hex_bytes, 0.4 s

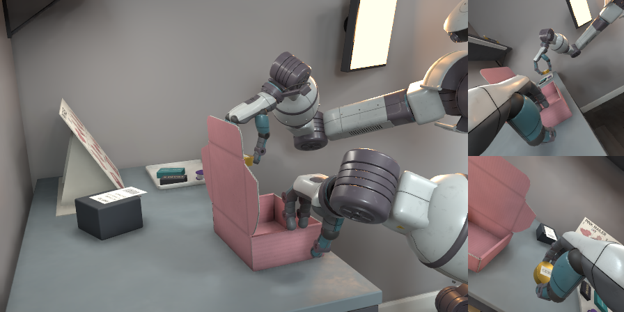R 6 295 1281, -15 99 -5, -93 -16 -32, 48, tips 22 22 153, 30 92 155, 6 90 155. L 116 354 879, -17 89 42, 32 45 -83, 50, tips 22 -23 153, 30 -93 155, 5 -93 155. Base. Camera 1283, -1 22 97, 100 5 0

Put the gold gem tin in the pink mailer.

CA77E17CD7D78157AEB8A800800800800800800800800800800800800800800800B5B800800800800800800800800800800800800
